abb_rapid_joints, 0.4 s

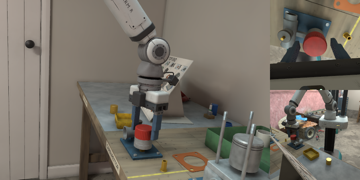R joints 25 42 96 0 42 159, 579 -243 71, 0 0 -100, -8 -100 0, 72. Torso joints 484. Camera 123 -641 307, 70 69 -20, 71 -69 10
MoveAbsJ [25.0,42.4,95.5,-0.1,42.3,159.3], vmax, fine, tool0;
g_MoveTo 72.0;
Set_torso [484.1];

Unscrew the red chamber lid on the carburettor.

g_MoveTo 32.0;
